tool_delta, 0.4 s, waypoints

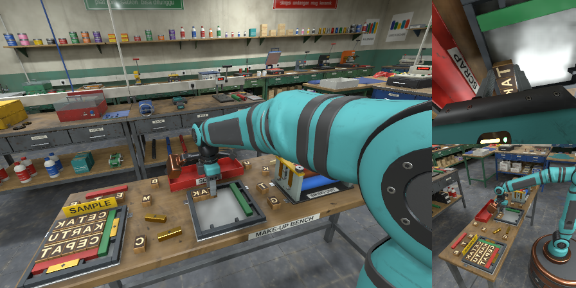R -41 461 584, 0 100 -1, 29 -1 -96, 41. Camera 498, -2 43 90, 100 5 0

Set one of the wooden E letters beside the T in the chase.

R500499500500500501515
